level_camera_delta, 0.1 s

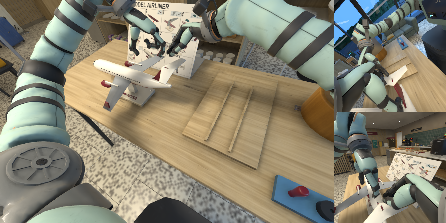R -13 220 390, -73 67 -11, -15 0 99, 0, tips 11 33 103, 18 40 105, 3 41 105. L -79 221 385, -7 99 -13, -97 -3 25, 39, tips 12 -4 96, 13 -75 97, 5 -36 62. Base. Head 32 42. Camera 471, -9 79 61, 99 11 0

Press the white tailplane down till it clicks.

R507488501t500502499i501501500m501500500 L500500500500500500499t500500500i500500500m500500500 B500500500 E499500
